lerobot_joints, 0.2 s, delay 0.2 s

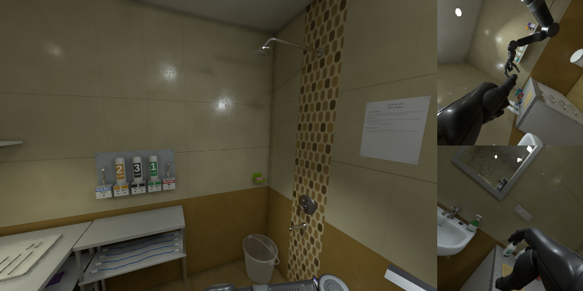R joints 17 32 -4 125 20 -65 20, 516 -266 1107, 56 5 -82, 82 7 57, 80, tips 15 -1 124, 24 94 126, 7 94 126, -10 40 66, -21 39 60. L joints 10 40 -8 108 109 -58 -86, 429 156 1040, 48 -56 -67, 7 79 -61, 0, tips 69 -93 79, 22 -46 75, 5 -40 69, -11 -40 69, -29 -50 79. Torso joints 395. Base. Head 80 8. Camera 7 87 1548, 17 98 -14, 99 -17 0
{"right_j1.pos": 17.2, "right_j2.pos": 32.0, "right_j3.pos": -4.5, "right_j4.pos": 125.5, "right_j5.pos": 20.0, "right_j6.pos": -65.2, "right_j7.pos": 19.6, "right_grip.pos": 83, "right_thumb_x.pos": 14.9, "right_thumb_y.pos": -0.6, "right_thumb_z.pos": 124.3, "right_index_x.pos": 23.9, "right_index_y.pos": 94.2, "right_index_z.pos": 125.7, "right_middle_x.pos": 6.8, "right_middle_y.pos": 94.4, "right_middle_z.pos": 125.6, "right_ring_x.pos": -9.9, "right_ring_y.pos": 39.9, "right_ring_z.pos": 66.0, "right_little_x.pos": -21.5, "right_little_y.pos": 38.8, "right_little_z.pos": 59.6, "left_j1.pos": 9.9, "left_j2.pos": 40.4, "left_j3.pos": -7.7, "left_j4.pos": 108.2, "left_j5.pos": 109.1, "left_j6.pos": -57.5, "left_j7.pos": -86.3, "left_grip.pos": 0, "left_thumb_x.pos": 68.8, "left_thumb_y.pos": -93.4, "left_thumb_z.pos": 79.4, "left_index_x.pos": 21.9, "left_index_y.pos": -46.5, "left_index_z.pos": 74.7, "left_middle_x.pos": 4.9, "left_middle_y.pos": -40.2, "left_middle_z.pos": 69.2, "left_ring_x.pos": -11.5, "left_ring_y.pos": -39.6, "left_ring_z.pos": 69.4, "left_little_x.pos": -28.8, "left_little_y.pos": -50.0, "left_little_z.pos": 78.8, "t1.pos": 394.8, "forward.pos": 0.0, "left.pos": 0.0, "turn_left.pos": 0.0, "pan.pos": 80.1, "tilt.pos": 8.1}

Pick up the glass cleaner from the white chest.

{"right_j1.pos": 17.2, "right_j2.pos": 31.9, "right_j3.pos": -4.5, "right_j4.pos": 125.5, "right_j5.pos": 20.0, "right_j6.pos": -65.2, "right_j7.pos": 19.7, "right_grip.pos": 83, "right_thumb_x.pos": 14.9, "right_thumb_y.pos": -0.5, "right_thumb_z.pos": 124.3, "right_index_x.pos": 23.9, "right_index_y.pos": 94.4, "right_index_z.pos": 125.6, "right_middle_x.pos": 6.8, "right_middle_y.pos": 94.6, "right_middle_z.pos": 125.6, "right_ring_x.pos": -9.9, "right_ring_y.pos": 39.9, "right_ring_z.pos": 66.0, "right_little_x.pos": -21.0, "right_little_y.pos": 39.3, "right_little_z.pos": 59.3, "left_j1.pos": 9.8, "left_j2.pos": 40.5, "left_j3.pos": -7.6, "left_j4.pos": 108.4, "left_j5.pos": 109.0, "left_j6.pos": -57.5, "left_j7.pos": -86.4, "left_grip.pos": 0, "left_thumb_x.pos": 64.5, "left_thumb_y.pos": -95.9, "left_thumb_z.pos": 79.6, "left_index_x.pos": 22.0, "left_index_y.pos": -46.0, "left_index_z.pos": 71.0, "left_middle_x.pos": 5.2, "left_middle_y.pos": -41.8, "left_middle_z.pos": 64.7, "left_ring_x.pos": -11.5, "left_ring_y.pos": -39.7, "left_ring_z.pos": 65.5, "left_little_x.pos": -28.8, "left_little_y.pos": -49.8, "left_little_z.pos": 77.2, "t1.pos": 394.8, "forward.pos": 72.5, "left.pos": -37.7, "turn_left.pos": 14.3, "pan.pos": 80.0, "tilt.pos": 8.1}
